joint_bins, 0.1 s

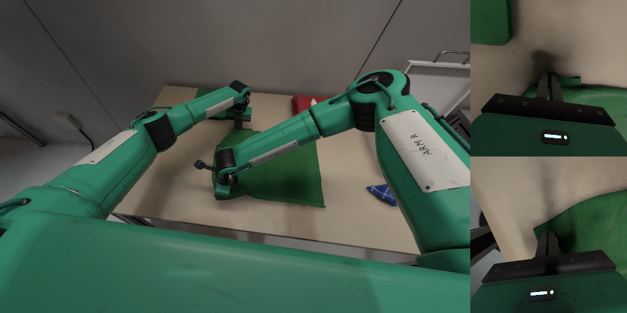R joints 88 0 -123 102 -104 50 17, 408 101 820, 0 15 -99, 100 1 0, 2. L joints 66 7 -74 45 -116 81 37, 745 79 817, 1 -1 -100, 1 -100 1, 6. Torso joints 693. Base. Head 8 55. Camera 127 10 1473, 57 8 -82, 14 -99 0

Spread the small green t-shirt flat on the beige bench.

130 131 129 134 124 127 132 2 130 127 128 127 127 128 128 16 128 128 128 128 128 128
